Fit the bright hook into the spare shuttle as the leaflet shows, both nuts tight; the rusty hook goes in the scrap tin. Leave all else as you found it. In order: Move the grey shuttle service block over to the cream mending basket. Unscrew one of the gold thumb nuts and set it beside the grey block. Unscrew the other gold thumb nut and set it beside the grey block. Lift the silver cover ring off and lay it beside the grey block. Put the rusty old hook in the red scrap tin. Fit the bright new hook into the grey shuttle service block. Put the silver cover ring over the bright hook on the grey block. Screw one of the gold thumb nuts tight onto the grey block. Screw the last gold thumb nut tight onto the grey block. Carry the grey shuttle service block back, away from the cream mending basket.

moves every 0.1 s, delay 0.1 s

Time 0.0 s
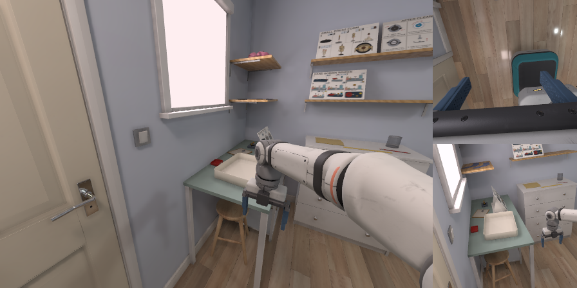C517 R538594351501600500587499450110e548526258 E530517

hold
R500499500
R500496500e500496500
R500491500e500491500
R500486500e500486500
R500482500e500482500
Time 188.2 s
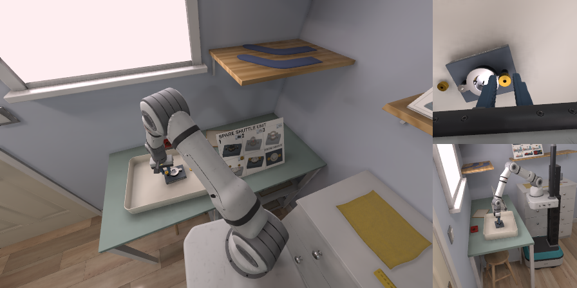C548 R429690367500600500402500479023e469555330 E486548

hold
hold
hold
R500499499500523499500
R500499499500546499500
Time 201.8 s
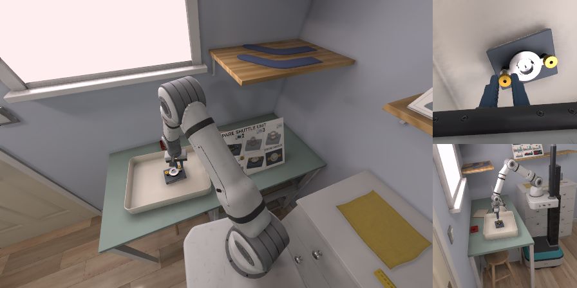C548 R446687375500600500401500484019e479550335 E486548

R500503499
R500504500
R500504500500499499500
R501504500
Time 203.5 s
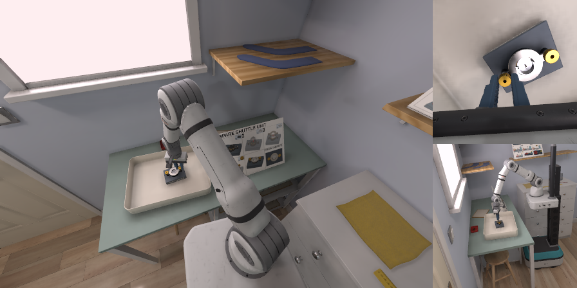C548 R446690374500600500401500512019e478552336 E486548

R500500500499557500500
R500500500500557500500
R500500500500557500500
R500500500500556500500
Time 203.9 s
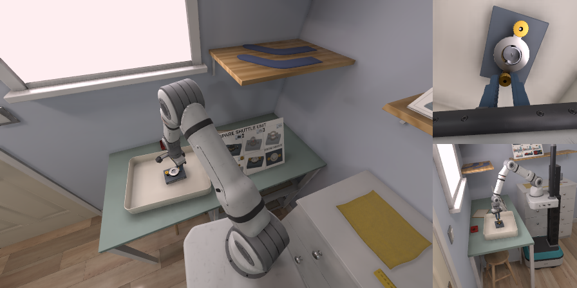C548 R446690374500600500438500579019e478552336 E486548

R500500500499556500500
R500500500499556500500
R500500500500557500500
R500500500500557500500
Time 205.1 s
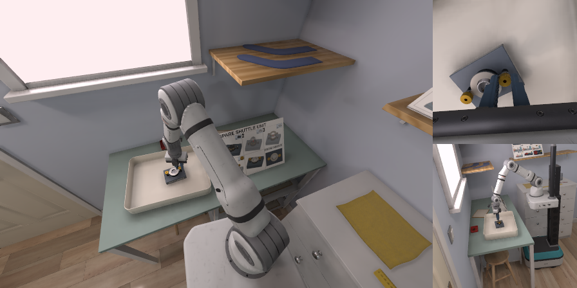C548 R446690375500600500599500488019e478552336 E486548

R500500500500556500500
R500500500500556500500
R500500500500557500500
R500500500499557500500
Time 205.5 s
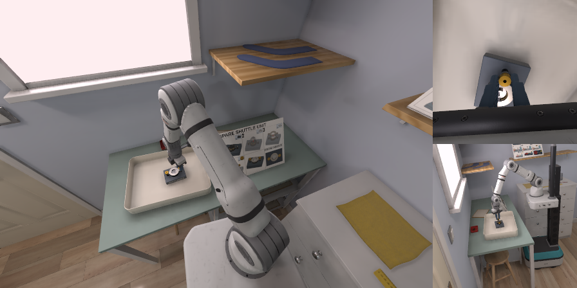C548 R447690375500600500562500422019e479552336 E486548

R500500500499557500500
R500500500500557500500
R500500500500557500500
R500500500500553499510
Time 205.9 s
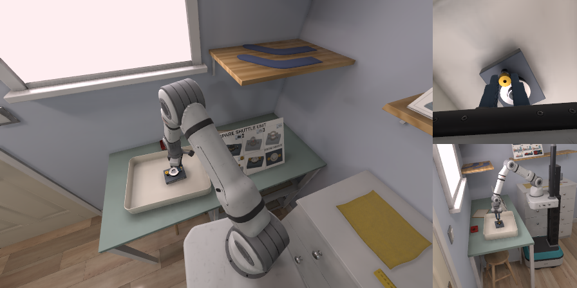C548 R447690375499600500487500401019e479552336 E486548

R500500501500535500506
hold
R500500500
R500500499500500500500
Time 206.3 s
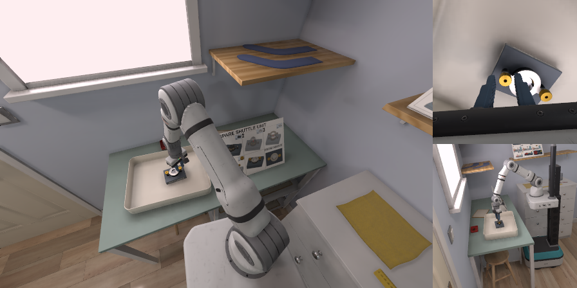C548 R447690375499600500441500419028e479552336 E486548

hold
hold
hold
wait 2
R500500500500477500500
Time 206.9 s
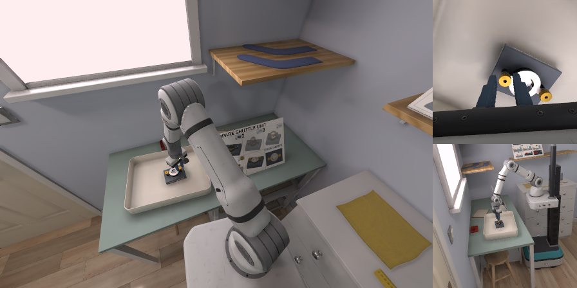C548 R447690375499600500441500419025e479552336 E486548

R500500500500454500500
R500500500500441500500
R500499500500440500500
R500499500500440500500
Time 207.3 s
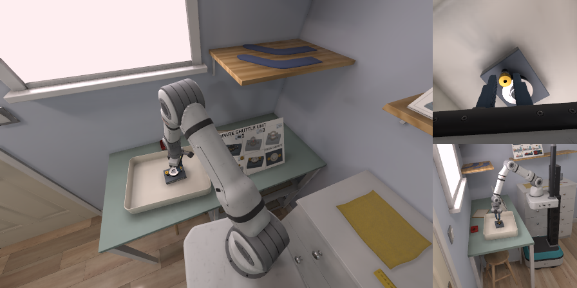C548 R447690375500600500497500400025e479552336 E486548

R500500500500440500500
R500500500501440500500
R500500500501440500500
R500499499500440500500
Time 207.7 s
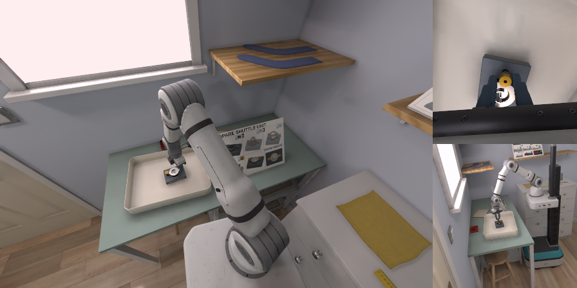C548 R446690375500600500579500439025e478552336 E486548

R500500499500440500500
R500500500500440500500
R501500500500440500500
R500499500500440500500
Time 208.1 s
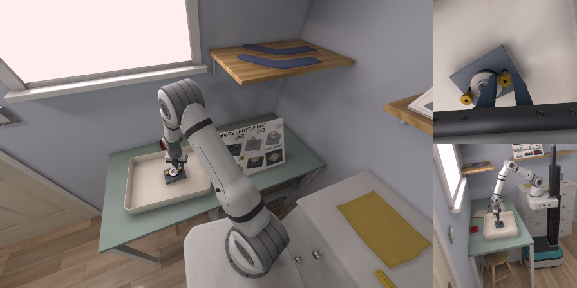C548 R446690375500600500600500507025e478552336 E486548

R500500500500440500500
R500500500500440500500
R500500500500441500500
R500499500500441500500
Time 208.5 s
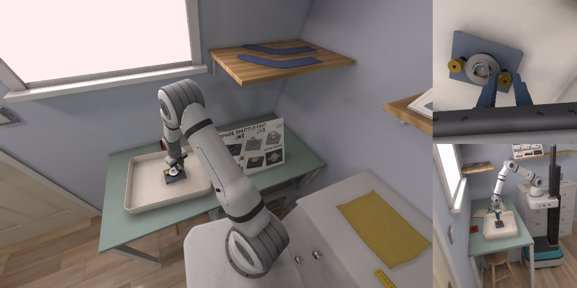C548 R447690375500600500562500579025e478552336 E486548

R500499500501440500500
R500500500501440500500
R500500500500440500500
R500500500500440500500
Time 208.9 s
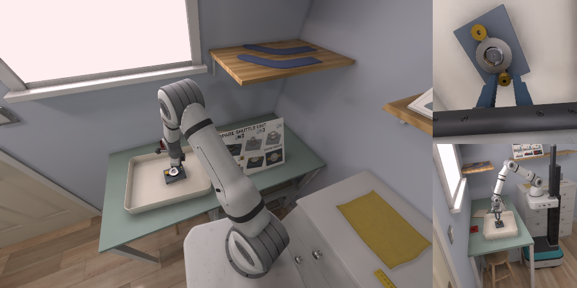C548 R446690375500600500474500597025e478552336 E486548

R500500500500440500500
R500500499500440500500
R500499499500440500500
R500499500500440500500
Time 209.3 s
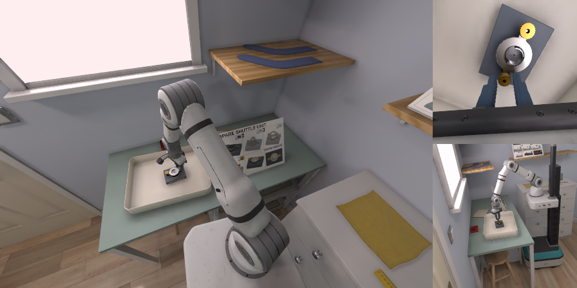C548 R446690375500600500416500554025e478552336 E486548

R500499500500444500500
R500500500500463500500
hold
hold
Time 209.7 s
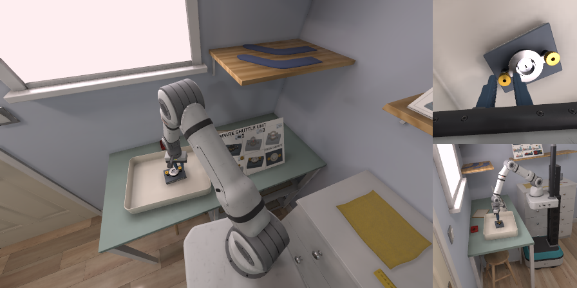C548 R446690375501600500400501494025e478552336 E486548

R501500500500500500488
hold
R500500500
hold
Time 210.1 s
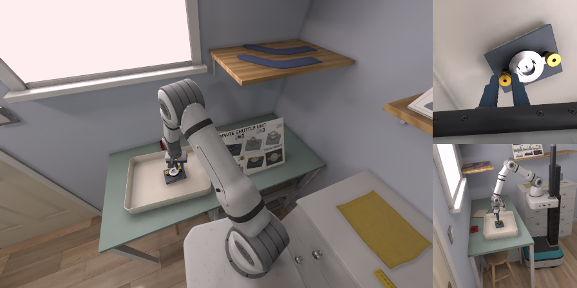C548 R447690375501600500400501493018e478552336 E486548

hold
hold
R500500500500523500494
R500500500500547500500
R500500500500559500500
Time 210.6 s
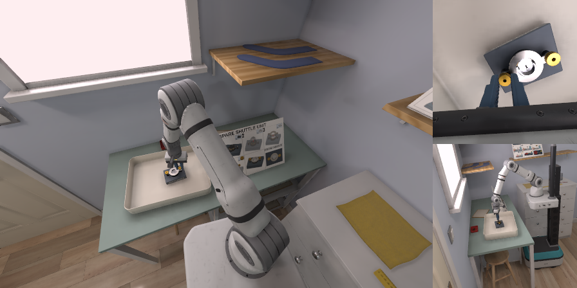C548 R446690375500600500400500503018e478552336 E486548

R500500500500560500500
R500500500500560500500
R500500500500560500500
R500500500500560500500
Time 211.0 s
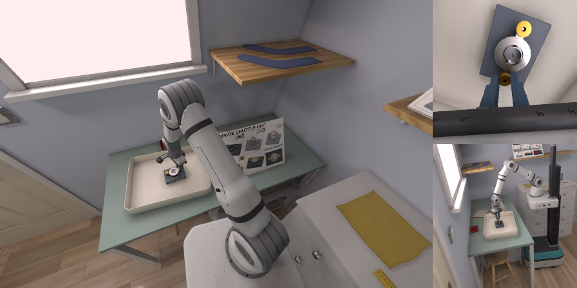C548 R447690375500600500435500576018e478552336 E486548

R499500500500560501500
R499500500500560501500
R499500500499560500500
R499500500499560500500
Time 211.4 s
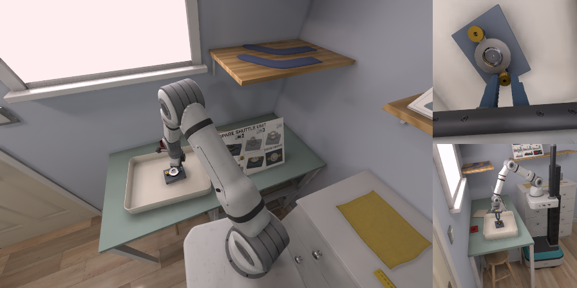C548 R446690375500600500512500599018e478552336 E486548

R500500501500560500500
R500500501500560500500
R500500501500560500500
R500500501500560500500
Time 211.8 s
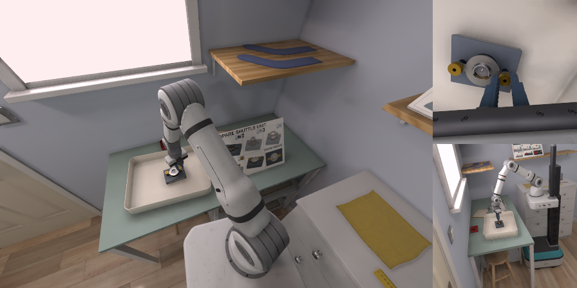C548 R447690375500600500582500558018e478552336 E486548

R500500501500560500500
R500500501500560500500
R500500501500560500500
R500500501500560500500
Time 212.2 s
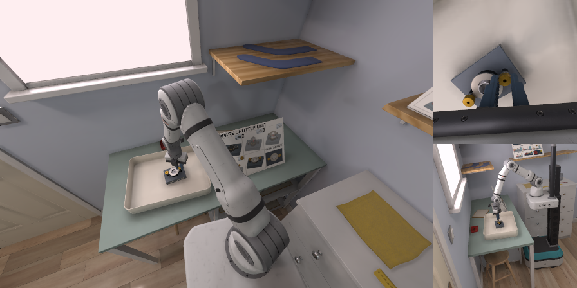C548 R446690375500600500598500479018e478552336 E486548

R500500501500560500500
R500500501500560500500
R500500501500560500500
R501500501500560500500
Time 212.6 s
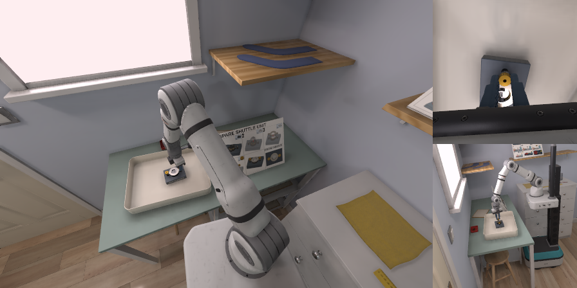C548 R446690375500600500550500413018e478552336 E486548

R501500500500560500500
R501500500500560500500
R501500500499556500510
R501500500499537500507
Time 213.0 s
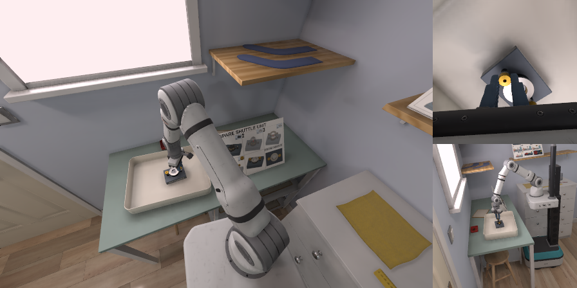C548 R446690375500600500469500405018e478552336 E486548

hold
hold
hold
hold
